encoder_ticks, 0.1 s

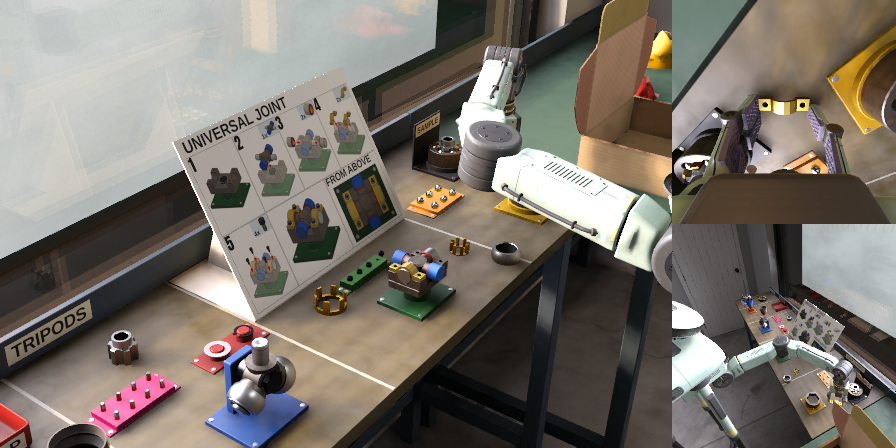R joints 22 98 87 74 -97 -95 61, 544 -524 18, 1 0 -100, -39 92 0, 61. Torso joints 619. Base. Camera 517 1250 876, 17 -86 -49, -98 -20 0
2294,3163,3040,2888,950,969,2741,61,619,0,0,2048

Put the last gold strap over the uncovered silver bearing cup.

2294,3173,3034,2885,942,961,2739,58,619,0,0,2048
